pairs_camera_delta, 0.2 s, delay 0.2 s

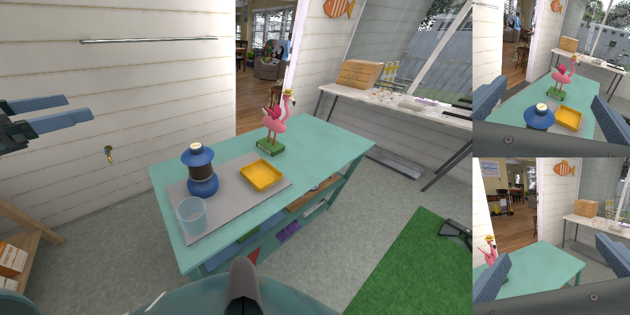R 486 -158 193, 21 -56 80, 95 -9 -30, 110. L -313 -95 296, 55 -47 69, 83 36 -42, 110. Base. Camera 604, 0 -77 -63

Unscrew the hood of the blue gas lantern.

R: position x=-1 y=+0 z=-1 rotation rx=+0.1 ry=+0.0 rz=+0.0 | L: position x=+0 y=+0 z=+0 | base forward=+16 left=-19 turn_left=+3.1
